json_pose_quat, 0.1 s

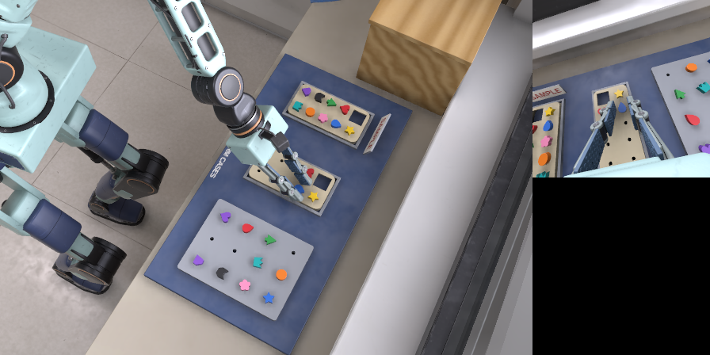R 587 61 48, 59 -8 -80, -13 -99 0, 28. Camera 672 -401 1098, -13 39 -91, 94 35 2
{"arm": {"position": [0.587, 0.061, 0.048], "rotation": [0.020, 0.948, -0.064, 0.312], "gripper": 0.028}}

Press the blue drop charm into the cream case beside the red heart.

{"arm": {"position": [0.586, 0.060, 0.059], "rotation": [0.020, 0.948, -0.063, 0.312], "gripper": 0.032}}
